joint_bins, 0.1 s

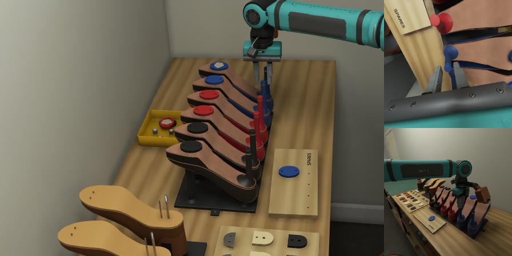R joints 19 2 91 0 87 64, 649 -200 201, 0 0 -100, 99 13 0, 26. Base. Camera 216 1468 1174, 32 -77 -55, -94 -33 -8

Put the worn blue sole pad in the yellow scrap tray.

128 129 124 128 130 128 60 128 128 128
